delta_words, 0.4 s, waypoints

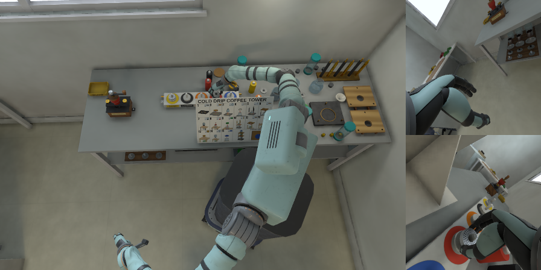R 70 1342 852, 0 100 0, -99 0 -14, 34, tips 12 16 104, 18 62 105, 3 63 105. L -362 1277 25, 0 100 0, 81 0 -59, 51, tips 13 -8 105, 18 -71 106, 4 -71 105. Base. Camera 1419, -1 92 40, 100 1 0

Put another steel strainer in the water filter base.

R down 10 close 15t501510498i500494499m500496499 L right 0 open 1t500500500i500499500m500500500 B500500500
